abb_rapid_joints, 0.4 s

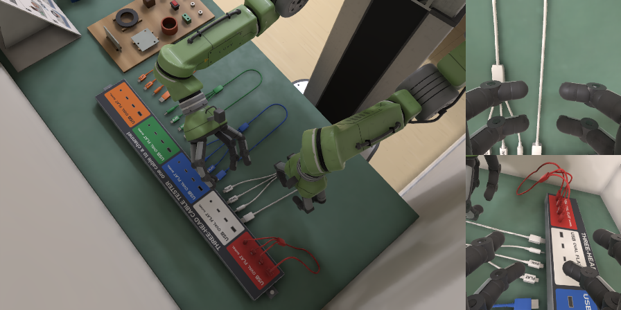R joints 14 -21 66 46 94 -101 18, 539 -83 105, 32 83 -45, 94 -22 26, 87, tips 18 -46 147, 18 57 146, -18 28 146, -18 -28 146. L joints -20 -11 50 71 124 143 33, 457 62 51, -1 0 -100, 34 94 0, 26, tips 18 21 131, 18 -21 130, -18 -21 130, -18 21 131. Torso joints 718. Base. Camera 802 66 980, -32 -17 -93, -61 79 6
T_ROB_R: MoveAbsJ [13.9,-21.5,66.3,45.6,93.8,-100.6,17.7], vmax, fine, tool0;
T_ROB_R: g_MoveTo 87.1;
T_ROB_R: Set_thumb [18.3,-45.7,146.6];
T_ROB_R: Set_index [18.4,57.4,146.4];
T_ROB_R: Set_middle [-18.4,28.2,146.3];
T_ROB_R: Set_ring [-18.4,-28.0,146.2];
T_ROB_L: MoveAbsJ [-19.6,-10.9,50.1,71.0,123.7,143.4,33.0], vmax, fine, tool0;
T_ROB_L: g_MoveTo 26.5;
T_ROB_L: Set_thumb [18.0,21.1,130.6];
T_ROB_L: Set_index [18.4,-21.4,130.3];
T_ROB_L: Set_middle [-18.4,-21.1,130.4];
T_ROB_L: Set_ring [-18.4,21.0,130.6];
Set_torso [718.0];
Set_base [0.0,0.0,0.0];

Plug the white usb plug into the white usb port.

T_ROB_R: MoveAbsJ [13.9,-21.6,66.3,45.6,93.9,-100.7,17.7], vmax, fine, tool0;
T_ROB_R: g_MoveTo 87.3;
T_ROB_R: Set_thumb [18.3,-45.6,146.2];
T_ROB_R: Set_index [18.4,56.9,146.7];
T_ROB_R: Set_middle [-18.4,28.3,145.9];
T_ROB_R: Set_ring [-18.4,-28.2,146.0];
T_ROB_L: MoveAbsJ [-20.1,-5.0,38.6,70.0,132.8,130.3,39.3], vmax, fine, tool0;
T_ROB_L: g_MoveTo 15.9;
T_ROB_L: Set_thumb [18.0,18.8,128.6];
T_ROB_L: Set_index [18.4,-15.5,128.4];
T_ROB_L: Set_middle [-18.4,-15.3,128.4];
T_ROB_L: Set_ring [-18.4,14.6,128.1];
Set_base [0.1,0.0,0.0];
